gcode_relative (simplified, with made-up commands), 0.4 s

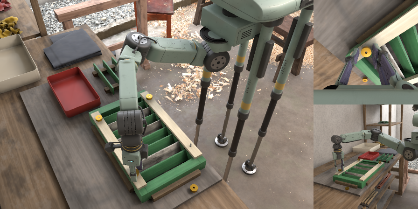R 758 235 103, 0 0 -100, -63 -78 0, 35. Base. Camera 1007 747 981, -39 -59 -71, -83 56 0

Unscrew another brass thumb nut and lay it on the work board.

G91 G1 X0.0 Y0.0 Z0.3 A0.0 B0.0 C-44.8 S0.4
